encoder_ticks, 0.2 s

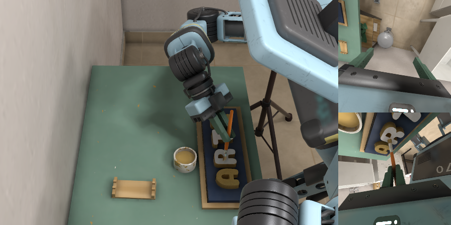R joints 108 28 -67 114 -62 79 131, 345 11 132, -50 52 -70, -72 -70 0, 9. L joints 35 123 19 94 125 -105 14, 395 477 330, 0 0 -100, 0 100 0, 110. Torso joints 299. Base. Camera 525 749 1016, -3 -68 -73, -100 2 2
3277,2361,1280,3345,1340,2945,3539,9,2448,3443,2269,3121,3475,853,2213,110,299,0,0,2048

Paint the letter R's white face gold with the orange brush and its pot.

3273,2375,1282,3367,1343,2945,3546,0,2448,3444,2269,3121,3475,853,2213,110,299,0,0,2048
